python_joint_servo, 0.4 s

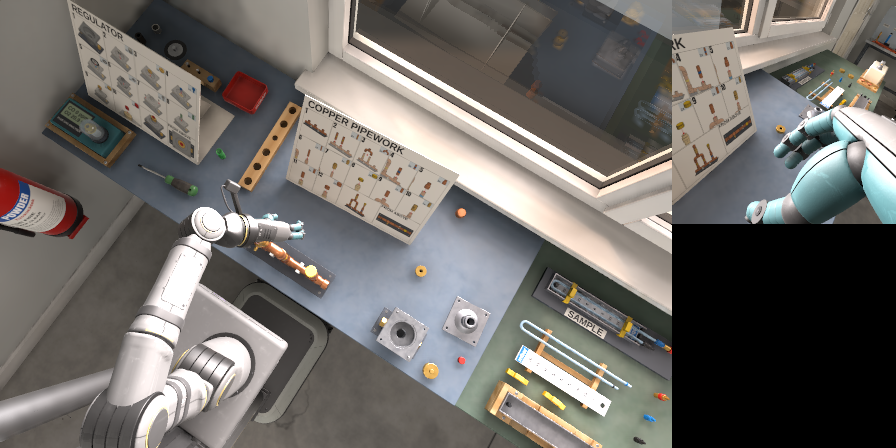R joints -6 -12 20 129 134 -58 -45, 411 45 306, 41 9 -91, 22 -98 0, 43, tips 13 12 105, 18 67 105, 3 67 105. Torso joints 573. Base. Camera 316 -131 1176, 17 9 -98, 55 -84 2
arm.servo_j([-0.101, -0.211, 0.353, 2.257, 2.347, -1.010, -0.780])
arm.gripper.move(0.043)
arm.move_thumb(0.013, 0.012, 0.105)
arm.move_index(0.018, 0.067, 0.105)
arm.move_middle(0.003, 0.067, 0.105)
torso.move(0.573)
base.move(0.000, 0.000, 0.000)

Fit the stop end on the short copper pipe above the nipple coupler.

arm.servo_j([0.019, 0.045, 0.205, 2.235, 2.002, -0.559, -0.811])
